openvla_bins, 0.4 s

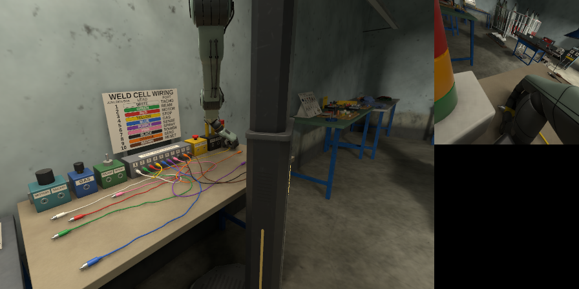R 88 29 1433, 2 84 55, 98 10 -19, 0, tips 21 42 127, 25 69 129, 8 52 79, -13 49 72. Base. Camera 458, -3 -95 -30

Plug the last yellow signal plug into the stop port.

121 103 113 127 120 127 0 129 126 129 127 129 129 128 129 126 128 129 126 128 128 128
